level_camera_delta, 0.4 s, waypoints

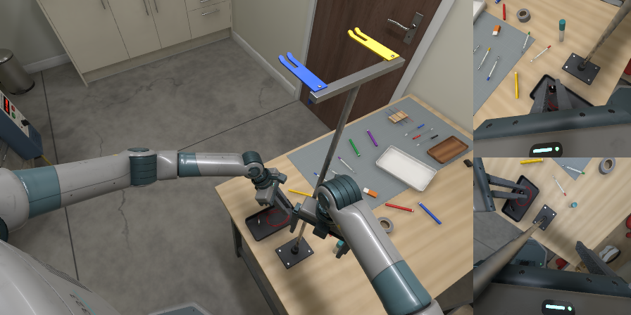R 193 778 291, 0 100 0, 84 0 -54, 128. L 146 937 470, 49 85 -18, -34 0 -94, 18. Camera 1035, -3 79 61, 100 4 0

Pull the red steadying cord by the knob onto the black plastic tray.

R500500500 L478563491502498503482
